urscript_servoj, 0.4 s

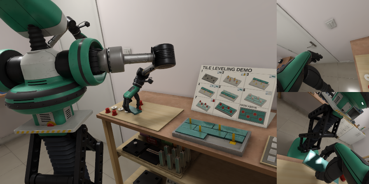R joints 81 76 -105 108 -61 77 70, 291 -275 952, -2 3 -100, -67 74 4, 42, tips 15 14 124, 24 71 125, 6 71 125, -10 43 56, -22 42 51. L joints 86 19 -50 87 48 -106 47, 548 60 1294, 0 0 -100, -100 0 0, 96, tips 15 12 123, 21 -106 124, 4 -106 125, -13 -107 122, -28 -104 102. Torso joints 374. Base. Camera -705 -555 1412, 92 21 -33, 18 -97 -13
servoj([1.4167, 1.3228, -1.8300, 1.8924, -1.0579, 1.3403, 1.2292]) # right
rq_move(143) # right
set_thumb([0.015, 0.014, 0.124]) # right
set_index([0.024, 0.071, 0.125]) # right
set_middle([0.006, 0.071, 0.125]) # right
set_ring([-0.010, 0.043, 0.056]) # right
set_little([-0.022, 0.042, 0.051]) # right
servoj([1.5025, 0.3363, -0.8697, 1.5217, 0.8330, -1.8519, 0.8238]) # left
rq_move(0) # left
set_thumb([0.015, 0.012, 0.123]) # left
set_index([0.021, -0.106, 0.124]) # left
set_middle([0.004, -0.106, 0.125]) # left
set_ring([-0.013, -0.107, 0.122]) # left
set_little([-0.028, -0.104, 0.102]) # left
set_torso([0.374])
set_base([0.000, 0.000, 0.0000])

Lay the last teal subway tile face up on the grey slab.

servoj([1.3571, 1.7298, -1.8443, 2.0763, -1.0239, 1.1445, 1.3692]) # right
rq_move(183) # right
set_thumb([0.017, 0.041, 0.118]) # right
set_index([0.022, 0.057, 0.122]) # right
set_middle([0.006, 0.058, 0.121]) # right
set_ring([-0.010, 0.042, 0.056]) # right
set_little([-0.021, 0.041, 0.052]) # right
set_base([0.000, 0.000, 0.0004])
